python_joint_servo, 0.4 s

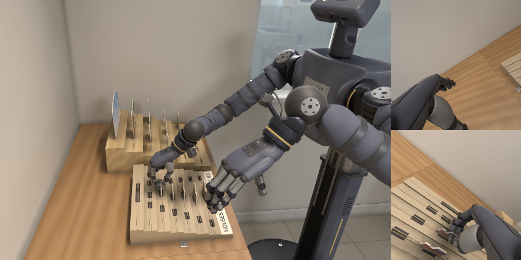R joints 46 13 -53 85 10 -83 59, 624 -61 911, 3 0 -100, 98 -18 3, 6, tips 15 36 124, 24 57 125, 6 57 125, -10 43 55, -22 42 51. L joints 69 65 -46 106 67 -86 33, 557 352 1163, 0 0 -100, -100 0 0, 96, tips 15 12 123, 21 -106 124, 4 -106 125, -13 -107 122, -28 -104 102. Torso joints 762. Base. Camera 807 781 1549, -30 -84 -45, -95 31 6
right.servo_j([0.798, 0.235, -0.932, 1.480, 0.183, -1.456, 1.033])
right.gripper.move(0.006)
right.move_thumb(0.015, 0.036, 0.124)
right.move_index(0.024, 0.057, 0.125)
right.move_middle(0.006, 0.057, 0.125)
right.move_ring(-0.010, 0.043, 0.055)
right.move_little(-0.022, 0.042, 0.051)
left.servo_j([1.208, 1.135, -0.803, 1.844, 1.166, -1.494, 0.569])
left.gripper.move(0.096)
left.move_thumb(0.015, 0.012, 0.123)
left.move_index(0.021, -0.106, 0.124)
left.move_middle(0.004, -0.106, 0.125)
left.move_ring(-0.013, -0.107, 0.122)
left.move_little(-0.028, -0.104, 0.102)
torso.move(0.762)
base.move(0.000, 0.000, 0.000)

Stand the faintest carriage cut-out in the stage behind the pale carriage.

right.servo_j([0.820, 0.357, -0.866, 1.715, 0.279, -1.622, 1.000])
right.gripper.move(0.019)
right.move_thumb(0.015, 0.029, 0.124)
right.move_index(0.024, 0.064, 0.125)
right.move_middle(0.006, 0.064, 0.125)
right.move_ring(-0.010, 0.040, 0.062)
right.move_little(-0.021, 0.040, 0.056)
left.servo_j([1.212, 1.133, -0.803, 1.845, 1.166, -1.498, 0.571])
torso.move(0.761)
base.move(0.000, 0.000, -0.001)
